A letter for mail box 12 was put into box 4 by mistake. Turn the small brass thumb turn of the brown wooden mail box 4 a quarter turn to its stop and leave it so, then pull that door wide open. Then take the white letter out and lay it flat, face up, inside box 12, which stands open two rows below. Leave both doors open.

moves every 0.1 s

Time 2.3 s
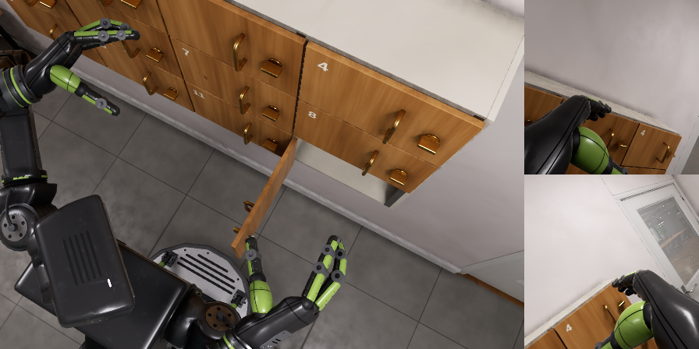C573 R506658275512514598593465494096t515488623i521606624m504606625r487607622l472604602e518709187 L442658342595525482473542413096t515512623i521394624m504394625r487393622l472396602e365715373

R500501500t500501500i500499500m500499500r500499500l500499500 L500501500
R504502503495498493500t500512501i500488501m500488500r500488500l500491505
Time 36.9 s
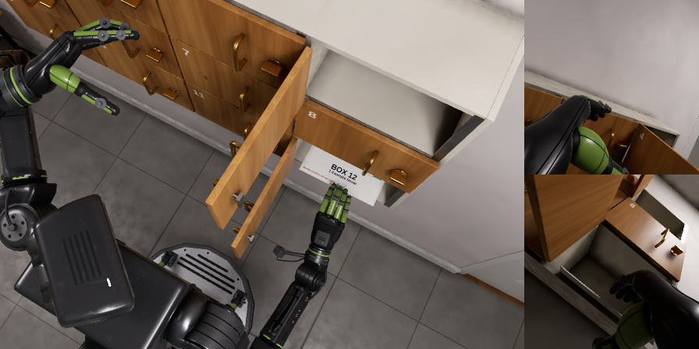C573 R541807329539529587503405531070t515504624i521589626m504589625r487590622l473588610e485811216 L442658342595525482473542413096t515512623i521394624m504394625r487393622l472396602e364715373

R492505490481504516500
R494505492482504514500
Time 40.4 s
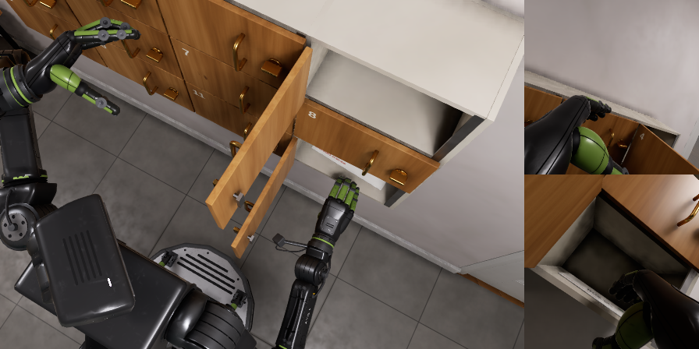C573 R543799329533562571527422557069t515504624i521589625m504588626r487590622l473588609e502804212 L442658342595525482473542413096t515512623i521394624m504394625r487393622l472396602e364715373

R489478459495500503500
R488479458495500503500
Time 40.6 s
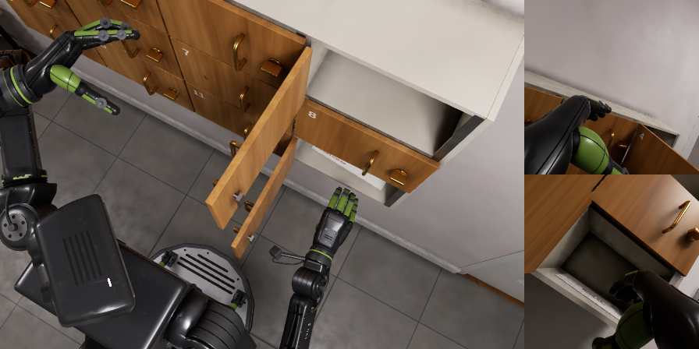C573 R541794320531566568529425559070t515504624i521589625m504589626r487590622l473588609e502798203 L442658342595525482473542413096t515512623i521394624m504394625r487393622l472396602e364715373

R488481461495500503500
R492488476496500502500
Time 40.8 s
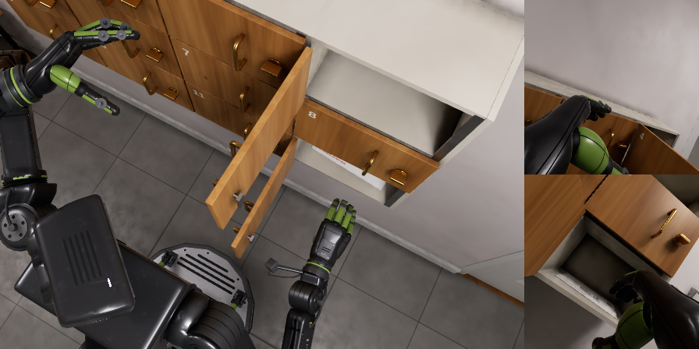C573 R539791314530568567530427562070t515504624i521589625m504589626r487590622l473588609e502791194 L442658342595525482473542414096t515512623i521394624m504394625r487393622l472396602e364715373

hold
hold
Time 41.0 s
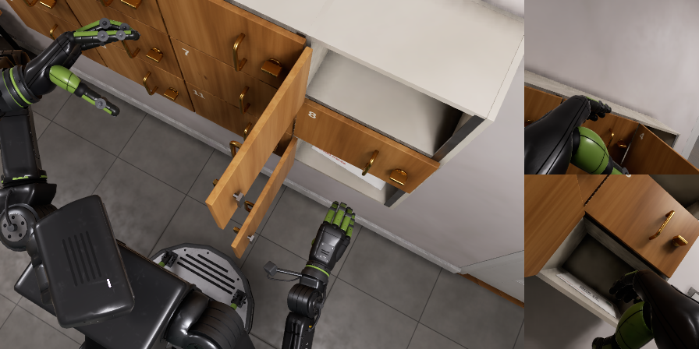C573 R538790312529570565530428563070t515504624i521589625m504589626r487590622l473588609e502789192 L442658342595525482473542413096t515512623i521394624m504394625r487393622l472396602e364715373

hold
hold
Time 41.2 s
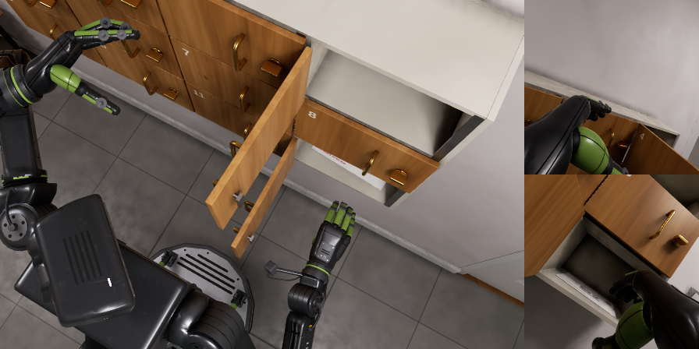C573 R538790312530570565530428563070t515504624i521589625m504589626r487590622l473588609e502789192 L442658342595525482473542413096t515512623i521394624m504394625r487393622l472396602e364715373

hold
hold
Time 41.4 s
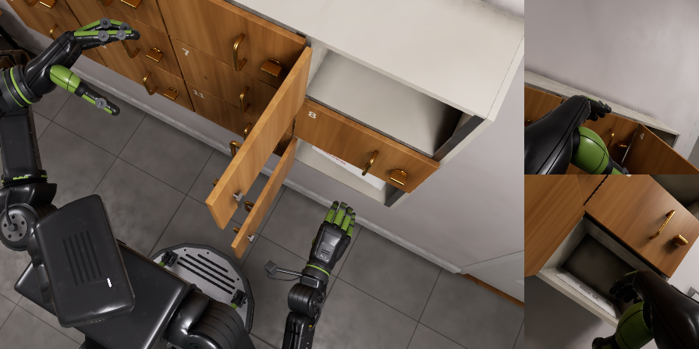C573 R538790312530570565530428563070t515504624i521589625m504589626r487590622l473588609e502789192 L442658342595525482473542413096t515512623i521394624m504394625r487393622l472396602e364715373

hold
hold
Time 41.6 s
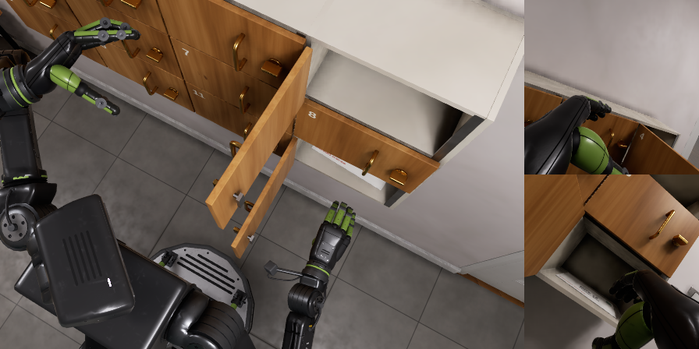C573 R538790312530570565530428563070t515504624i521589625m504589626r487590622l473588609e502789192 L442658342595525482473542413096t515512623i521394624m504394625r487393622l472396602e364715373

hold
hold
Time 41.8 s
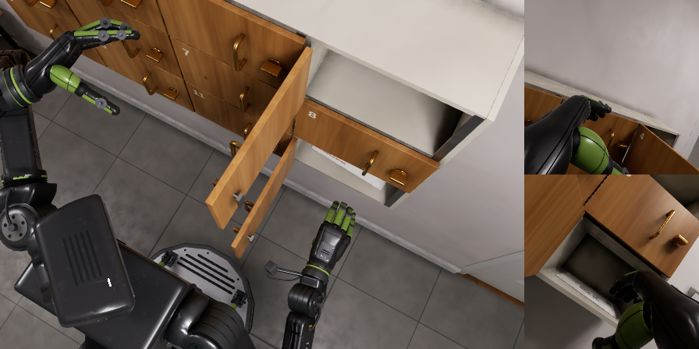C573 R538790312530570565530428563070t515504624i521589625m504589626r487590622l473588609e502789192 L442658342595525482473542413096t515512623i521394624m504394625r487393622l472396602e364715373

hold
hold
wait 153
done
